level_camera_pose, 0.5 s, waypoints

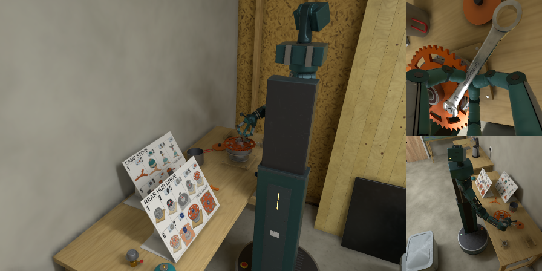R 251 859 1833, -45 88 -12, 86 47 21, 9, tips 0 -23 138, 6 3 135, -7 4 136. Base. Camera 996, -1 42 91, 100 2 0
R563715708455588488586547521009t500500500i500500500m500500500 B500500500

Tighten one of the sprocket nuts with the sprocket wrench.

R568714709453588499588547499000t500507495i495498497m505498497
